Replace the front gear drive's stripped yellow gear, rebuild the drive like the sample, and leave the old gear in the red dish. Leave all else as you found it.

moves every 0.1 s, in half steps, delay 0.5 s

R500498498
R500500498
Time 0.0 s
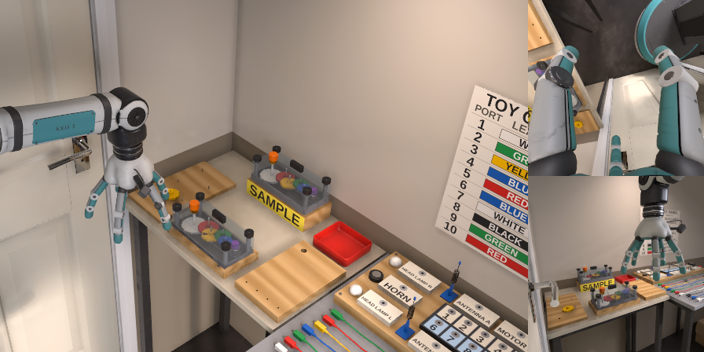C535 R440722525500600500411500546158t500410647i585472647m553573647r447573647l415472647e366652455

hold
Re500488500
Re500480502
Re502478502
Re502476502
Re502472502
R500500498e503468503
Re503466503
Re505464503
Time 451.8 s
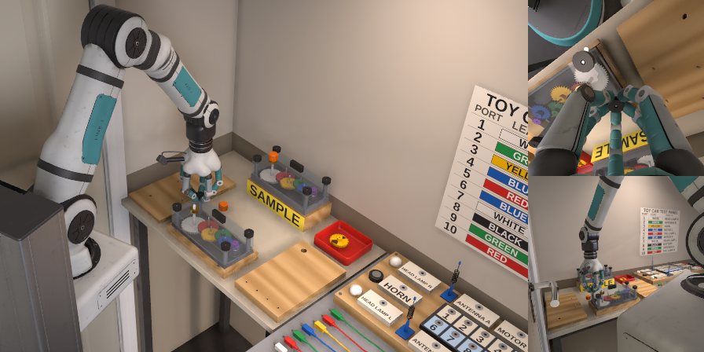C535 R473760592500600500580500560019t500483645i517494646m510514645r489515646l484495646e436625531

R499496496502602500500
R499496496500602500500
R500496498500600500500
R500498498500600500500
R500496498502602500500
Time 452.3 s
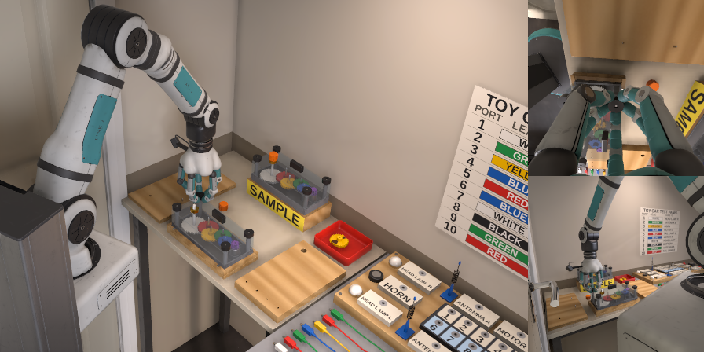C535 R473760592500600500595500468019t500483645i517494646m510514645r490514646l484495646e437625531

R502496498502602500500
R502496498500600500500
R500498498500590500500
R500498498500554500500
R500496498500518500500
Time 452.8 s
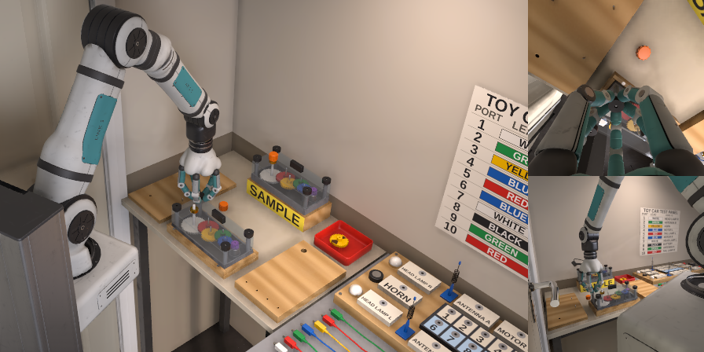C535 R473760592500600500527500404019t500483645i517494646m510514645r490515646l484495646e436625531

Rt500507497i489506494m495493496r505489494l512501494
Rt500505497i491506495m496495497r504491495l510500495
Rt500506497m496494497l511500495
Rt500506497m496495497l510500495
Rl510501495
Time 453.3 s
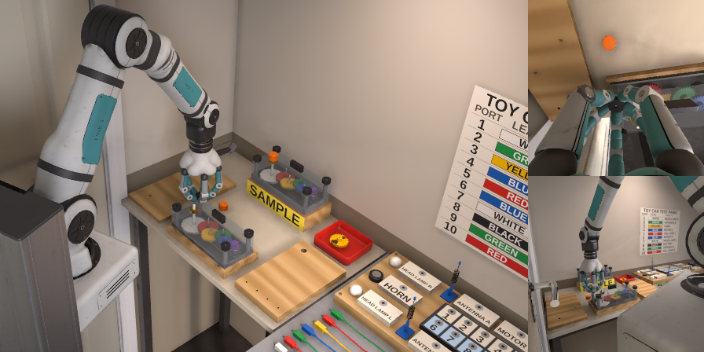C535 R473760592500600500465500406019t500483645i517494646m510514645r490515646l484495646e437625531

R502494498
hold
R500496498
hold
hold
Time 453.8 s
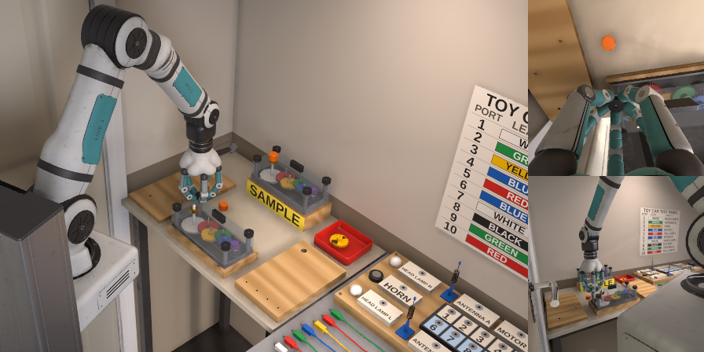C535 R473760592500600500466500406020t500482646i517495646m510514645r489514646l484494646e436625531

Ri491505495m497494497r505492496l509502495
R500496498500498500500t500503499i496502498m499497499r502496498l504501498
R500496498500496500500t500499500i500500501m500501500r500500499l500499500
R502496498500494500500i501500500r500501500
R502496498500486500500m500501500l499500500
R500496498500450500500t500499500i501500499m501501500r500501500
R500498498502414500500t500499500i502499500r499501500l499500500
R499498496502400500500t500496500i503499500m503502500r498503500l497499500
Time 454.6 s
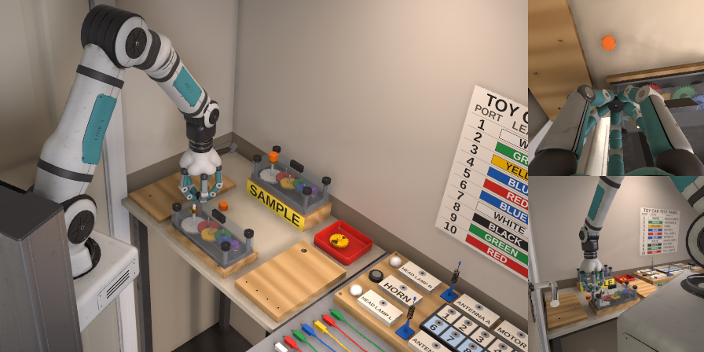C535 R473760592500600500466500406020t500482646i517495646m511515646r489515646l483495646e436625530

R501498496500398500500t500497500r498502500
R502498498500396500500i502499500l497499500
R500500498500396500500t500499500i502499500m501501500r499501500l497499500
R500500498500396500500m501501500r499501500
R500498498500396500500t500499500r499501500
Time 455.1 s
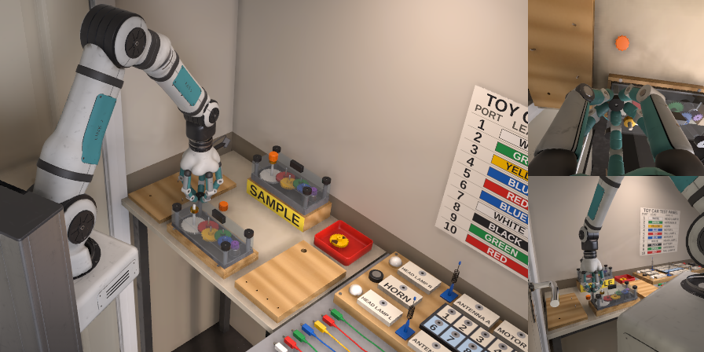C535 R473760592500600500513500401025t500480646i520494646m512517646r488516646l481494647e436624530

R502498498500396500500r500501500
R502498498500396500500m500501501
R502498498500396500500
R500498498500396500500
R500498498500398500500
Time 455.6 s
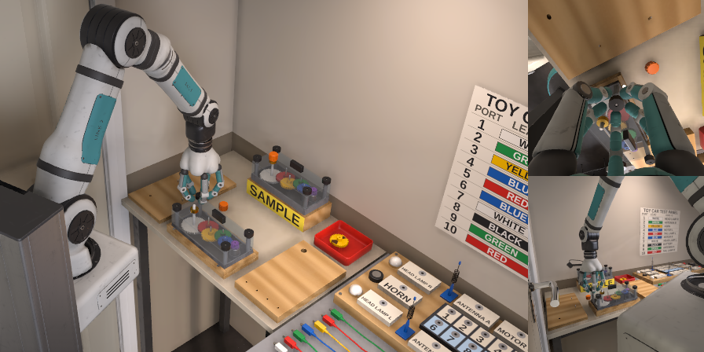C535 R473760592500600500590500457031t500476646i523493646m514519646r486519646l478492647e436624530

R500498498500398500500
R500498498500396500500
R502498498500396500500
R502498498500396500500
R500498498500396500500
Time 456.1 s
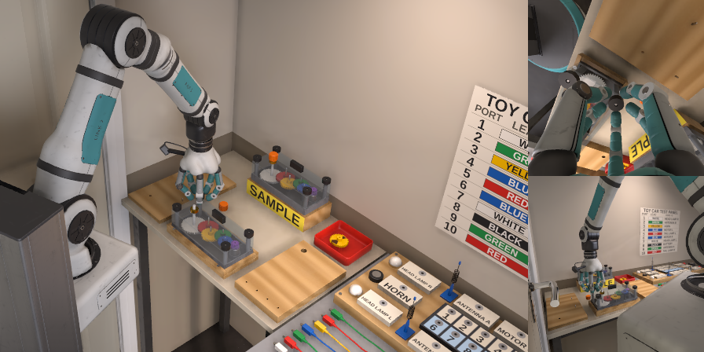C535 R473760592500600500585500552032t500476646i523493646m514520647r486519646l477492647e436624530

R500500498500396500500
R500500498500396500500
R502498498500396500500
R500498498500396500500
R500498498500398500500
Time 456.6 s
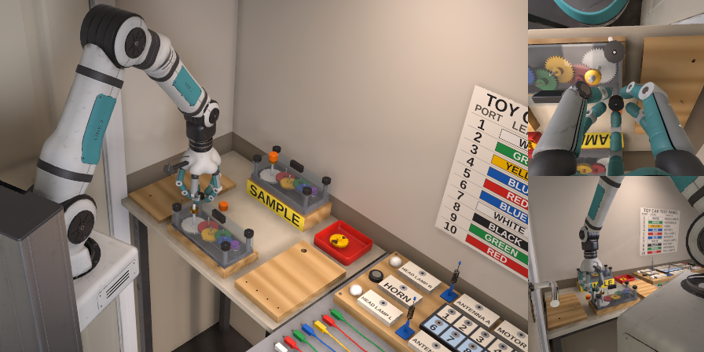C535 R473759592500600500503500600032t500476646i523493646m514520647r486519646l477492647e436624530

R500498498500398500500
R502498498500396500500
R502498498502396500500
R500498498502396500500
R499498496500396500500
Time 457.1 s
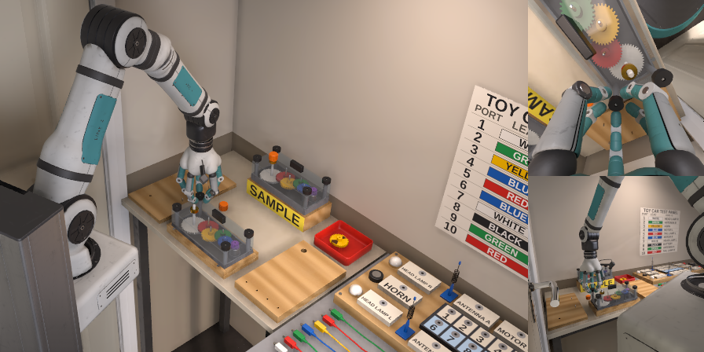C535 R473760592500600500418500557032t500476646i523493646m514520647r486519646l477492647e436625530

R500498498500396500500
R502500498500424500500
R502500498500468500500
hold
R500498498502500500500
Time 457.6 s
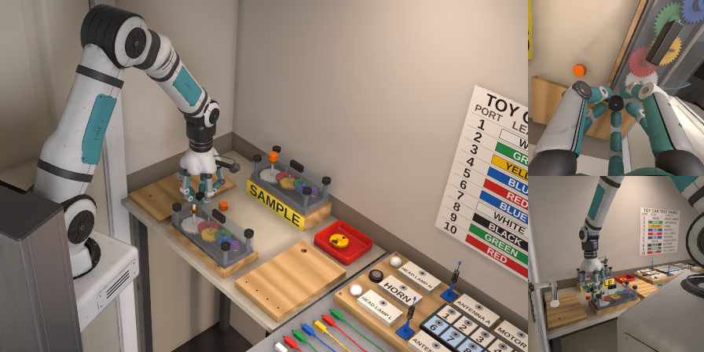C535 R473759592500600500408500462032t500476646i523493646m514520647r486519646l477492647e436624530

hold
R500498498500500500500m499499500
Rt500503501i497501501m497496500r502497501l504502500
R502498498500504500500t500504501i496501501m497495500l505502500
R501498496500506500500t500505500i495501500m497495500r503496500l505502500
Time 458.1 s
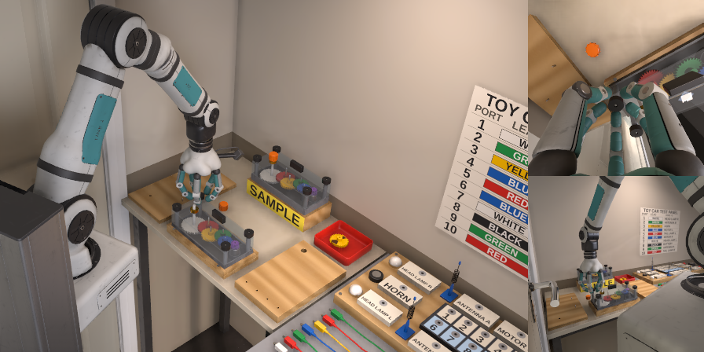C535 R473760592500600500433500426032t500476646i523493646m514520647r486519646l477492647e436625531

R500498498500508500500t500506499i494502499m497496499r504495499l505502499
R500498498500512500500t500504498i494502497m496495497r504495497l505502497
R500500498500516500500t500506497i491503495m494492494r505492495l509503495
R500500498500538500500t500507496i490503494m492490493r506492494l510503494
R500498498500574500500i492503495m493492494r505492495
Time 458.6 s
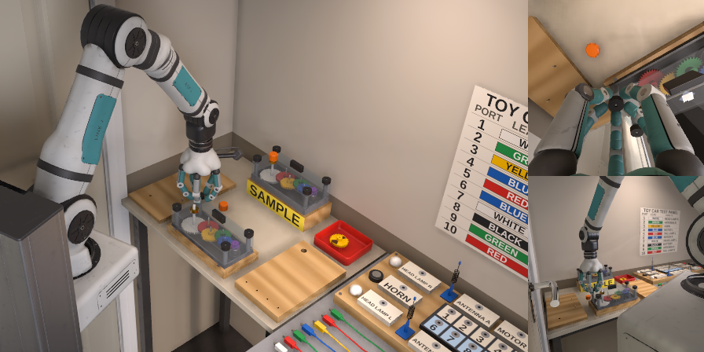C535 R473760592500600500431500427024t500480647i520493647m512516647r488517647l481494647e436624530

R502496498500584500500i491504495m492491494l510503495
R502496498502564500500t500508495i490504494m491490493r506491494l511504494
R500498498502542500500t500509495i488504493m491489492r507490493l512504493
R500496498500534500500t500508496i490504494m492490493r506491494l511504494
R500496498500534500500t500506497i492503496m493492495r504493496l509503496
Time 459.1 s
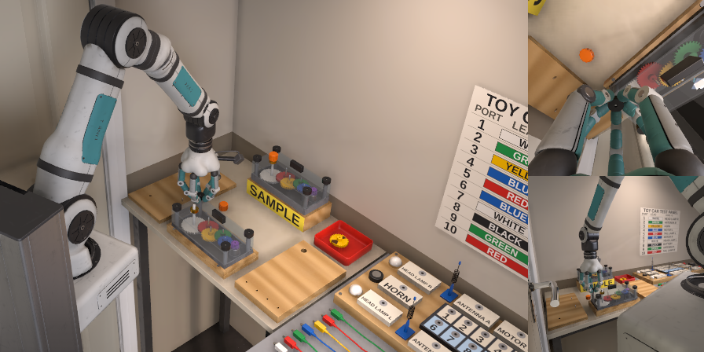C535 R473760592500600500411500455019t500482646i516494646m511514646r490514646l483494646e436625531

R502496498500534500500
R502496498500534500500
R500498498500548500500l509503495
R500498498500576500500
R500496498500594500500
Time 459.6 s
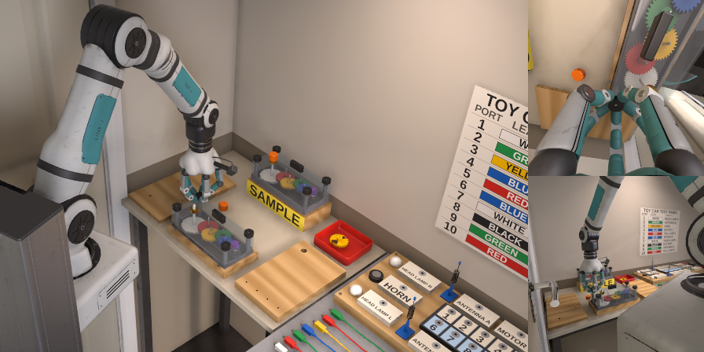C535 R473760592500600500400500496019t500482646i516494645m511514646r490514645l483494646e436624530

R500496498500600500500t500508496i490504494m491490493r506491494l511504494
R502496498500600500500t500509495i488504493m490489492r507490493l512504493
R502496498500600500500m490488492r507489493l513504493
R500498498500602500500
R499498496500602500500
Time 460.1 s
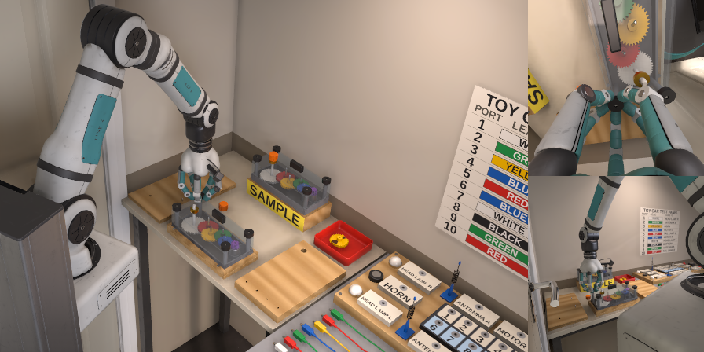C535 R473760592500600500417500556019t500482646i517494646m511514646r490514646l483494646e436625531

R501496496502600500500l513505493
R502496498502600500500
R500496498500602500500
R500498498500602500500
R500498498500600500500
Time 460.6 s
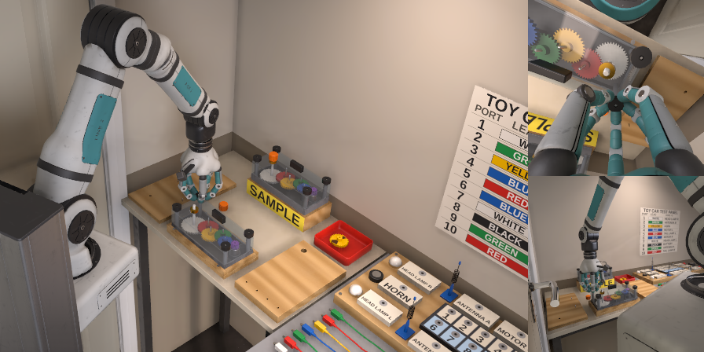C535 R473760592500600499499501600019t500482646i516495645m511514646r490514645l483494646e436625531

R500496498500600502500t500507497i491504496m491491494r505492496l510503495
R500496498500602502500t500506497i493504496m491493494r503492496l508501496
R502496498500602500500i493506496r501491496l509499496
R501496496500602500500t500507497i494508496m490494494r500489495l511496495
R499496496500602500500t500508496i493510495m489494494r500487494l513496494
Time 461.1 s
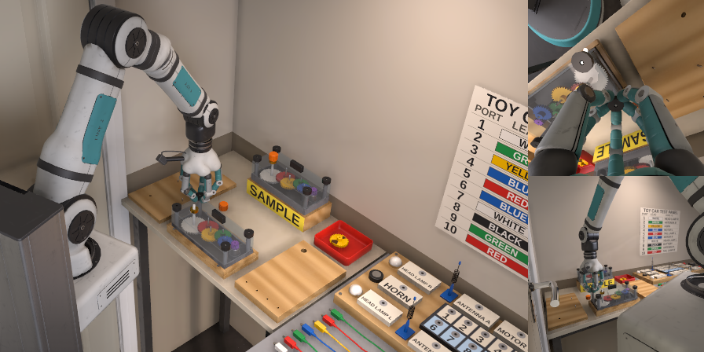C535 R473760592500600500575500566019t500482646i516494645m511514646r491514645l483495646e436625531

R499498496500602500500i492512494m488493493r500485494l515495493
R500498498500602500500t500509495i492513493m487493493r500484493
R500498498500600500500i492515493r499483493l515494493
R500498498500486500500i493516493m485494493r498483493l516492493
Ri493517493m484495493r498482493l516491493
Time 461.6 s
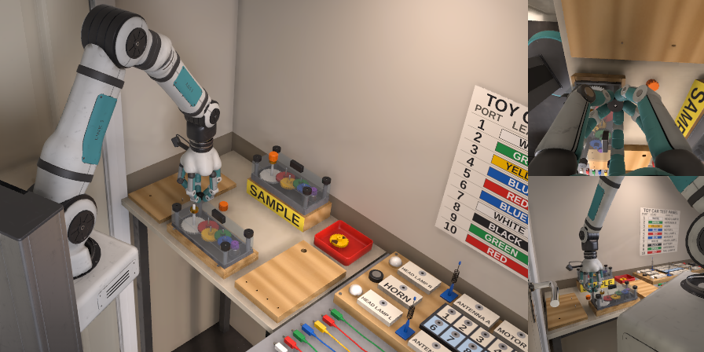C535 R473760592499600500594500466018t500482646i514491645m512512646r494516645l482498646e437625530

hold
Rm486493492r505487493
Rr508489493
Rt500507497i492509495m491493494r507492495l512498494
Rt500503499i497504498m496498498r502496498l505498498
